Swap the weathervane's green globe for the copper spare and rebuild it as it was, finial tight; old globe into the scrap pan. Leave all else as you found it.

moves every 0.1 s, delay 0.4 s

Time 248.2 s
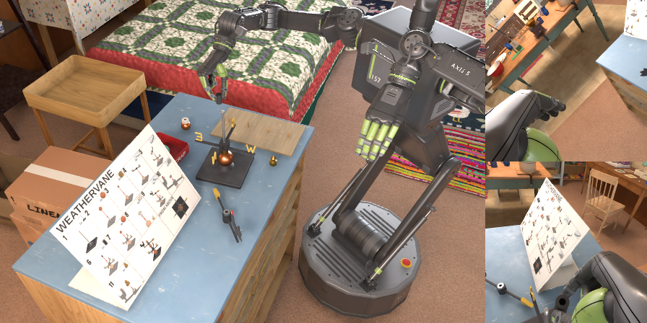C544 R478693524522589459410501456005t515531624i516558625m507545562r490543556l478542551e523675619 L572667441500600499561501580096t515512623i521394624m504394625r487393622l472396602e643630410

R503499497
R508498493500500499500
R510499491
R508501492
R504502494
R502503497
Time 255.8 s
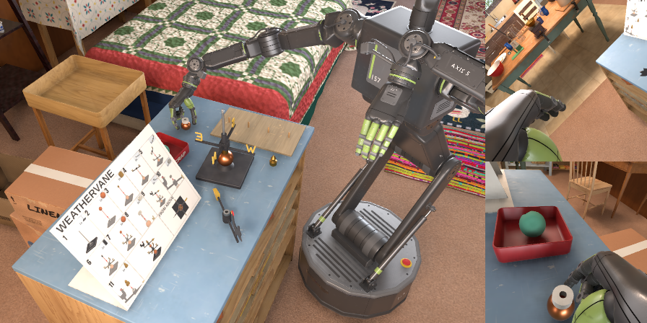C544 R444760575521588457410500456032t515513625i515577626m506543574r490540566l479539559e526696611 L572667441500600499561501580096t515512623i521394624m504394625r487393622l472396602e643630410

Rt500505500i500494500
Rt500505500i500494500
Rt500505500i500493500
Rt500503499i500495499
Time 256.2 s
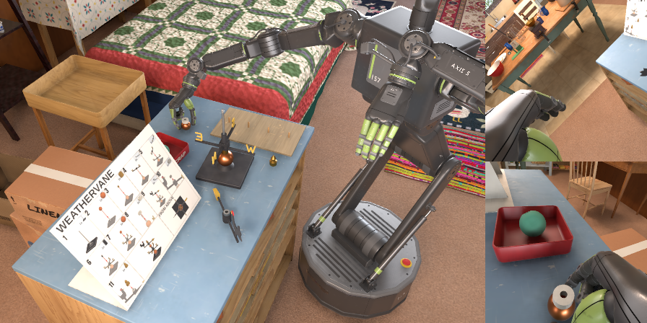C544 R444760575521588458410500456025t515517625i515571626m506543574r490540566l479539559e526696611 L572667441500600499561501580096t515512623i521394624m504394625r487393622l472396602e643630410

Rt501510498i502490497m500500498r500500498l500501499
Rt501517496i503484494m500500497r500500497l500500497
Rt502519496i503483495l501500497
R501496500t501519496i502483495m500500497r500500497l501500497
R501489499m500500497r500500497l501501497e500491506
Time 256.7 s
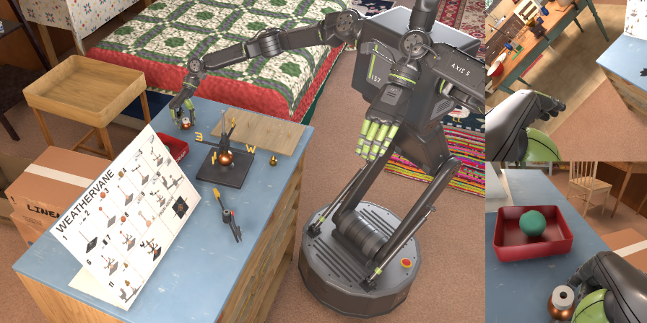C544 R444760575521588458410500456020t515520625i515567626m506543574r490540566l479539559e526696611 L572667441500600499561501580096t515512623i521394624m504394625r487393622l472396602e643630410

R502479499m500500497e501486513
R505467495m500500497r500500497l500500498
R509460489t502519496m500500497r500500497l500500498
R515459481
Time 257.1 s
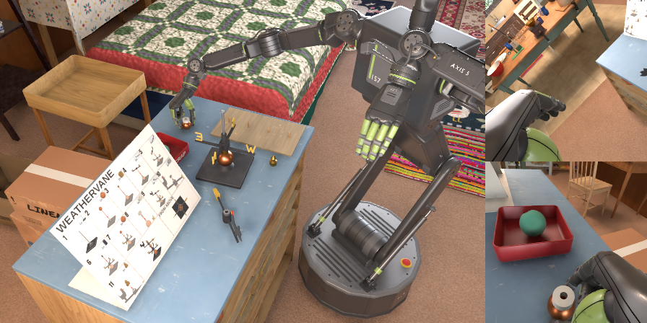C544 R444759575521588458410500456018t515521624i515566625m506544571r490540563l479539556e526695612 L572667441500600499561501580096t515512623i521394624m504394625r487393622l472396602e643630410

R520462474m500500497r500501498l500501498
R522464470
R522465469
R522465470m500501498r499501499l500501499
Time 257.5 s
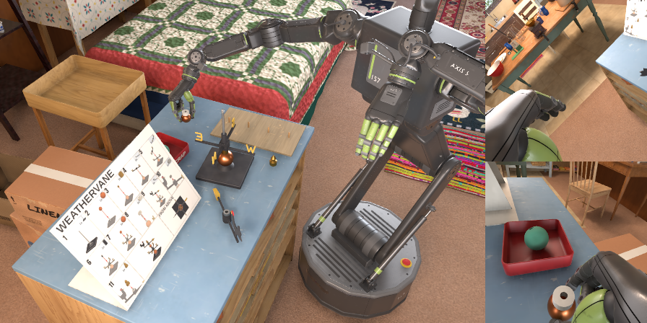C544 R446746572521588458410500456018t515521624i515566625m506544567r490540559l479540553e529686622 L572667441500600499561501580096t515512623i521394624m504394625r487393622l472396602e643630410

R523465470
R523464470
R523464470r500501499
R523465470
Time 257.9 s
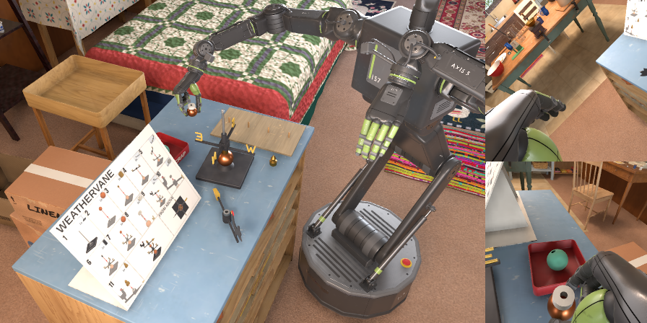C544 R454732560520588458410500456018t515521624i515566625m506544564r490541558l479541552e531677628 L572667441500600499561501580096t515512623i521394624m504394625r487393622l472396602e643631410

R523465470499499499500
R523465470
R523466470
R522468472
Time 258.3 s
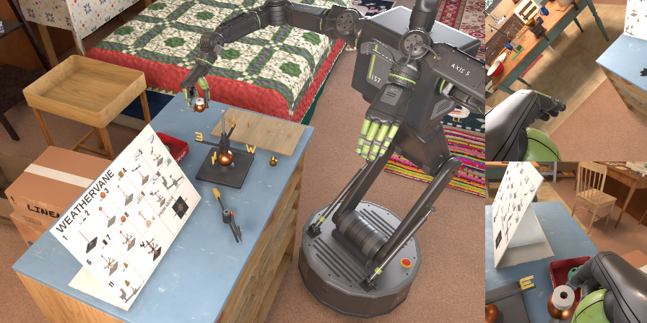C544 R463717547520589458410500457019t515521624i515566625m506545563r490542557l478541551e531673629 L572667441500600499561501580096t515512623i521394624m504394625r487393622l472396602e643630410

R520469474
R516476480
R512483486
R507491493
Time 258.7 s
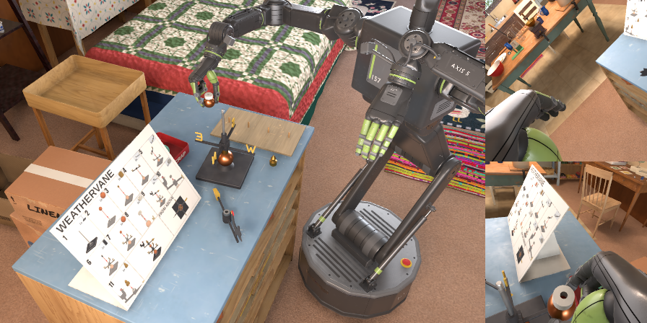C544 R472703534521588458410500456019t515521624i515566625m506545563r490542556l478541551e528674625 L572667441500600499561501580096t515512623i521394624m504394625r487393622l472396602e643630410

hold
R501499500
hold
hold
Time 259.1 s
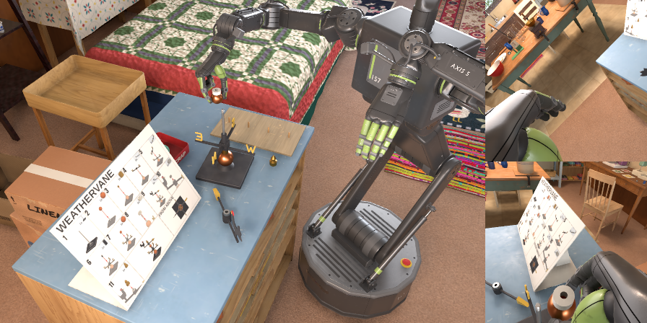C544 R477695526521588458410500456019t515521624i515566625m506545563r490542556l478541551e525675621 L572667441500600499561501580096t515512623i521394624m504394625r487393622l472396602e643630410

hold
R507499493501500500500
R512499487
R512501485501500501500
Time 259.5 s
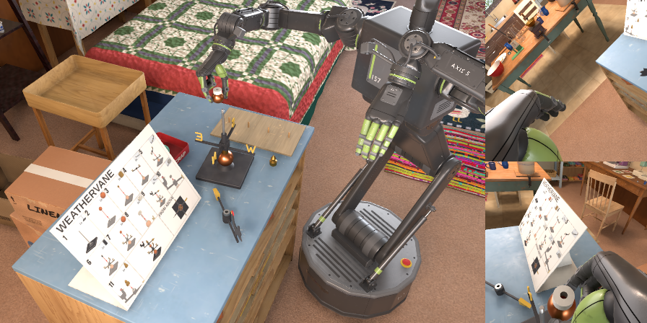C544 R477694526521588457410500456019t515521624i515566625m506545563r490542556l478541551e525675621 L572667441500600499561501580096t515512623i521394624m504394625r487393622l472396602e643630410

R508503488
R505503493
R502503498
R500503500
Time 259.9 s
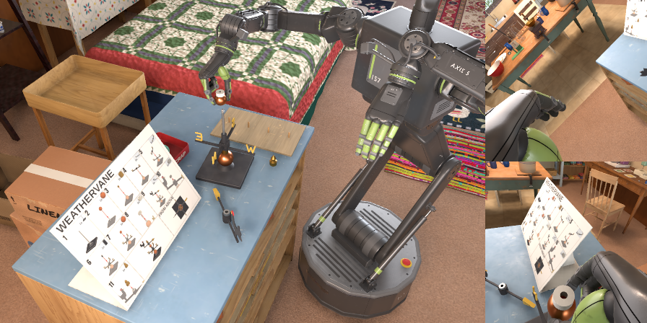C544 R480695521521589458410501456019t515521624i515566625m506545563r490542556l478541551e523676618 L572667441500600499561501580096t515512623i521394624m504394625r487393622l472396602e643630410

R499504500
R500504499
R501504499
hold
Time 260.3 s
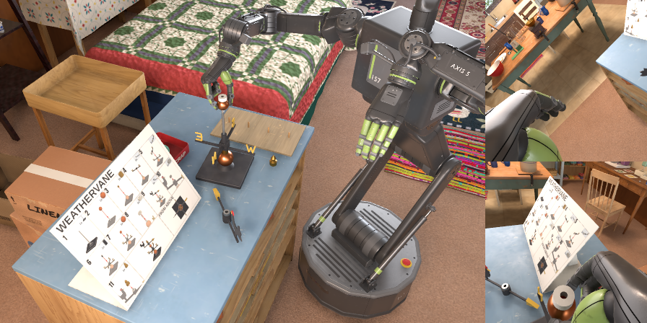C544 R481697519521589459410501456019t515521624i515566625m506545563r490542556l478541551e522677617 L572667441500600499561501580096t515512623i521394624m504394625r487393622l472396602e643630410

Rt500518496r500501499
hold
hold
R501508500499500500500e502497504
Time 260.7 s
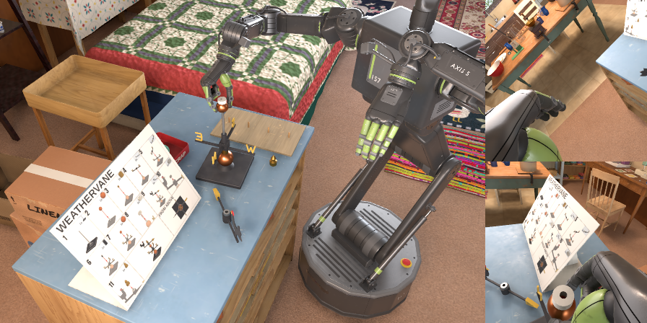C544 R480699519521589459410500456019t515521624i515566625m506545563r490542556l478541551e523678617 L572667441500600499561501580096t515512623i521394624m504394625r487393622l472396602e643630410

R502517500e504500506
R502518501499500500500
R502514500
R501507500
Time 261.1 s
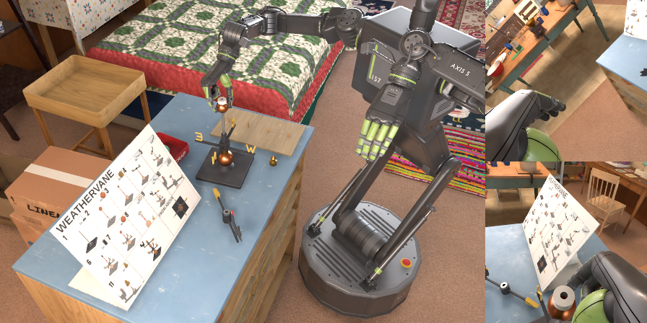C544 R480700519521588458410500456019t514521624i515566625m506545563r490543556l478541551e523678618 L572667441500600499561501580096t515512623i521394624m504394625r487393622l472396602e643630410

hold
hold
R502506500
R502515500500500501500
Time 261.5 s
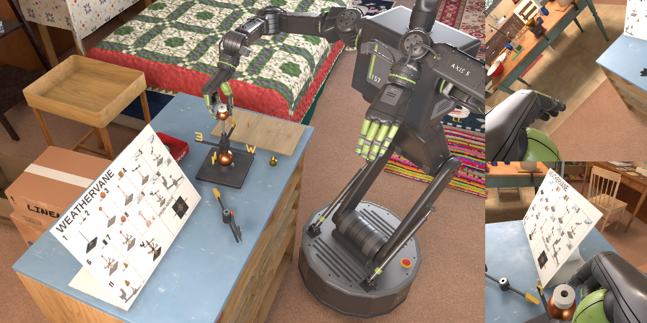C544 R481707519521588458410500456019t514521624i515566625m506545563r490543556l478541551e524679619 L572667441500600499561501580096t515512623i521394624m504394625r487393622l472396602e643630410

R502523500
R502526500500500502500t503518496
R502523500
R502516500
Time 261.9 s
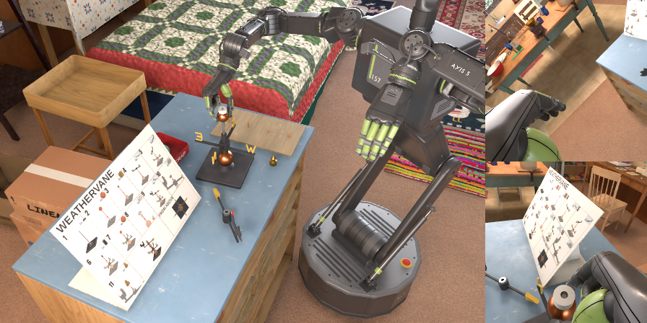C544 R481710519520588458410500456019t514521624i515566625m506545563r490543556l478541551e525679619 L572667441500600499561501580096t515512623i521394624m504394625r487393622l472396602e643630410

R501510499
R502507499
R502503500
hold
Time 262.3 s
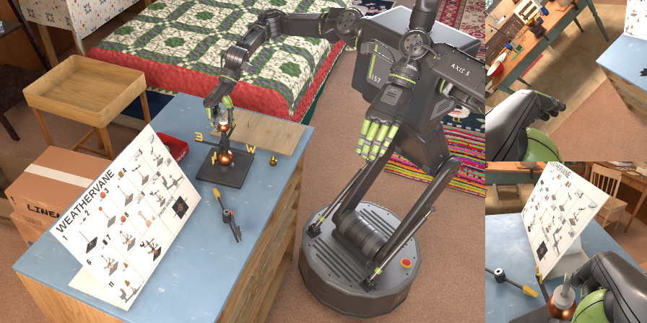C544 R481720519519589458410498456019t515521624i515566625m506545563r490543556l478541551e526682620 L572667441500600499561501580096t515512623i521394624m504394625r487393622l472396602e643630410

hold
Rt500514497i502487496
Rt500505499i501495499
Rt500499500i500501500
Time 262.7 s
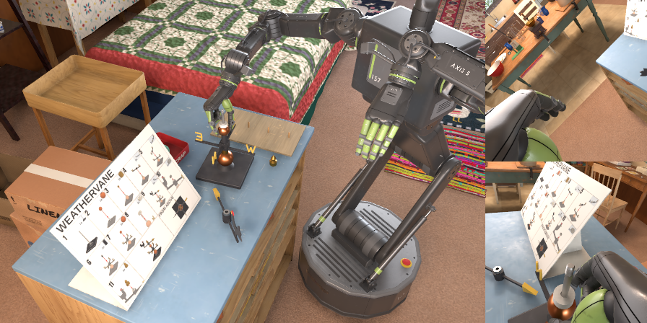C544 R481722519519589458410498456019t515521624i515566625m506545563r490543556l478541551e526682620 L572667441500600499561501580096t515512623i521394624m504394625r487393622l472396602e643630410

Rt500497500i500503500
Rt500495500i500505500
R501498500t500488500i500515500m500499505r500498504l500500503
Rt500493500i500512500m500498507r500499504l500499503
Rt500497500i500508500m500498508r500498507l501498506
Rm500500506l500499504
Rm500501504r500500504l500500503
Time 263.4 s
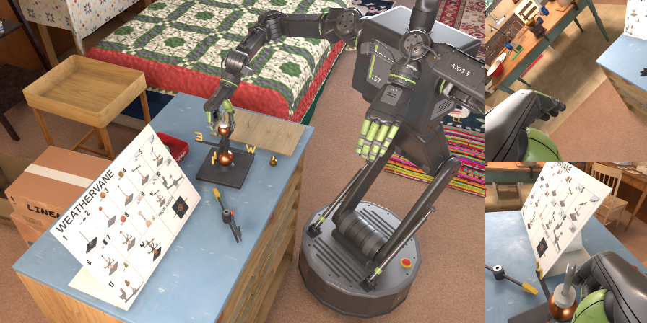C544 R481722519519589458410498456028t515516624i515573626m506544564r490542556l478541551e526683620 L572667441500600499561501580096t515512623i521394624m504394625r487393622l472396602e643630410

R501497500t500501500m500501503r500500502l500500502
R500491502r500500502
R499484503r500500502
R499475505r500500502l500500501
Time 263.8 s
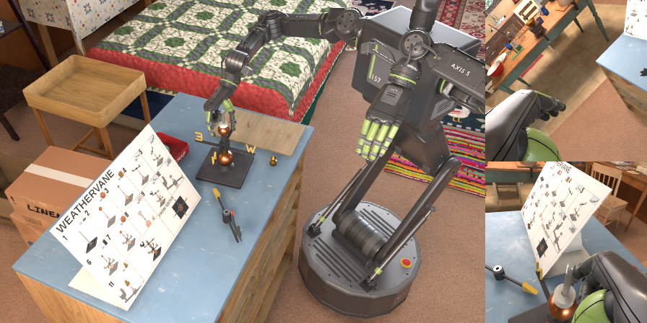C544 R481722519519589458410498456034t515513624i515581626m506543572r490541563l478540557e526682620 L572667441500600499561501580096t515512623i521394624m504394625r487393622l472396602e643630410

R499470506
R499472504
R500480502
R501489501l501499501
